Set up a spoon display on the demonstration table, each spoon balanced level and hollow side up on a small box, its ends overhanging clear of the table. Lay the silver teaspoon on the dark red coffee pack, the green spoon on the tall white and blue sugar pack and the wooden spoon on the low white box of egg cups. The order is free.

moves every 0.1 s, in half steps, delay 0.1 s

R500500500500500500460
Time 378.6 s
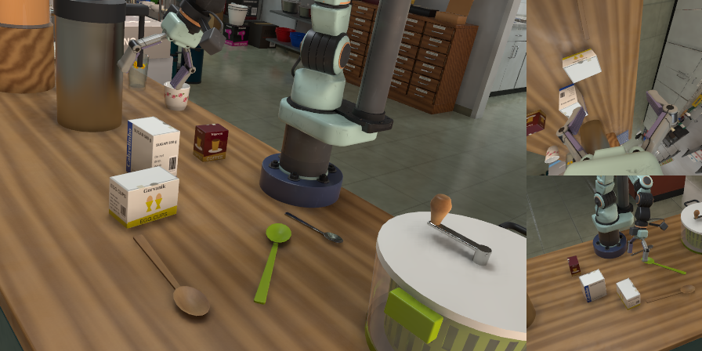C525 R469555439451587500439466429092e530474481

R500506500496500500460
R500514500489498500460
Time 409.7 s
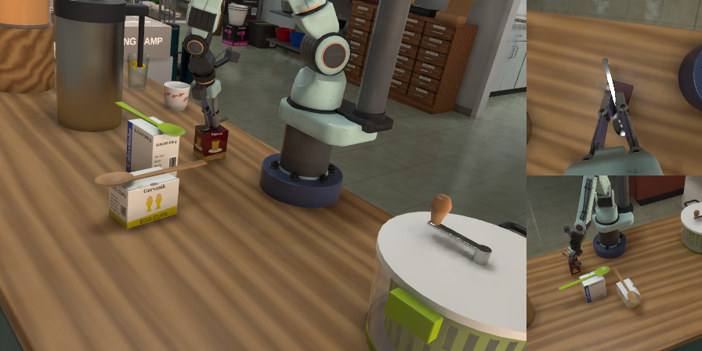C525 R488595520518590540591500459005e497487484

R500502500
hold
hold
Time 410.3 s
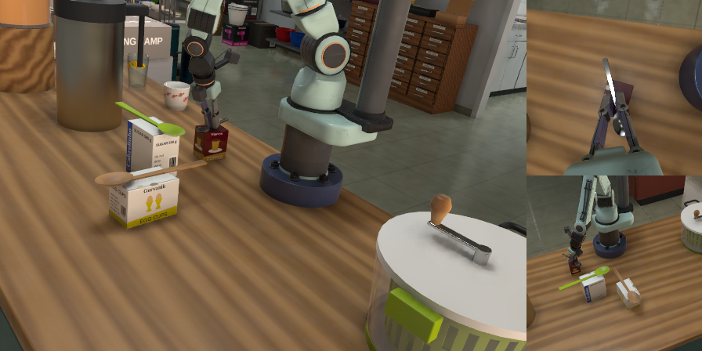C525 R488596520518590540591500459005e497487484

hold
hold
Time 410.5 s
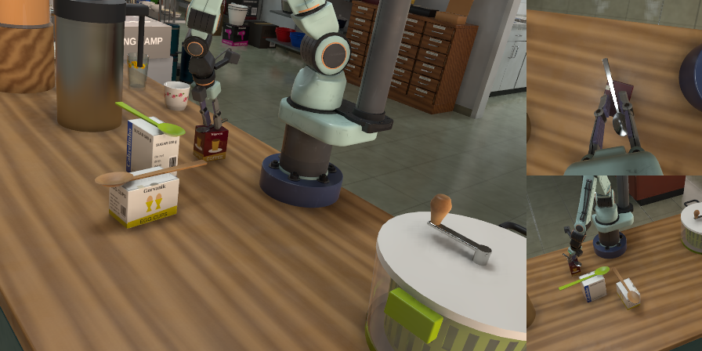C525 R488596520518590540591500459023e497487484

hold
hold
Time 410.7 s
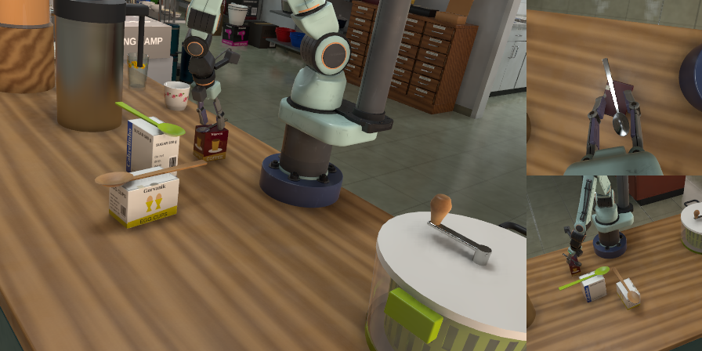C525 R488596520518590540591500459031e497487484

hold
R500482500
R500460500
R500430500
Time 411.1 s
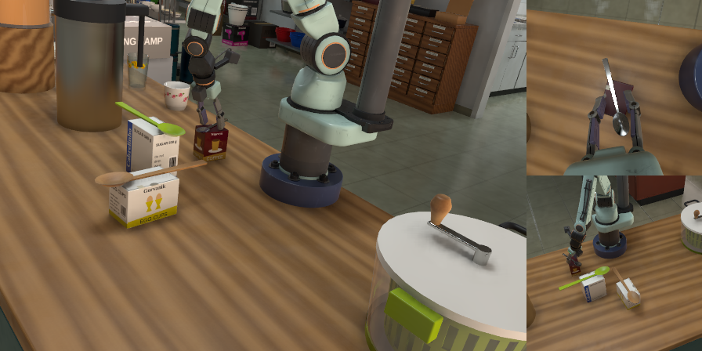C525 R488595520518590540591500459031e497487484

R500408500
R500392500
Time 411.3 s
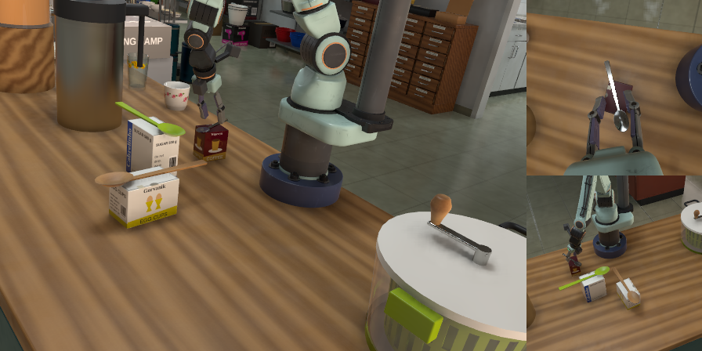C525 R488591520518590540591500459031e502484485

R500390500500500500540
R502404501500500500540
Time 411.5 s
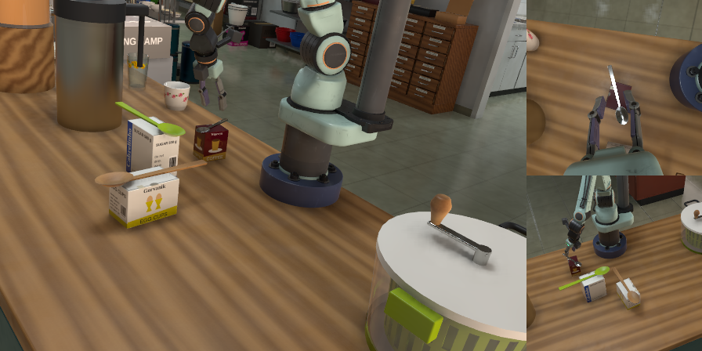C525 R488582520518590540591500459031e510479487

R503426499500500500540
R502454501500500500540
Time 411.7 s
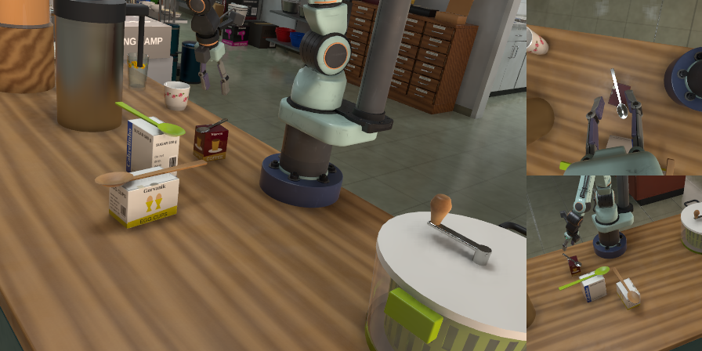C525 R488574520518590540591500459042e518476489

R500476500500500500533
hold
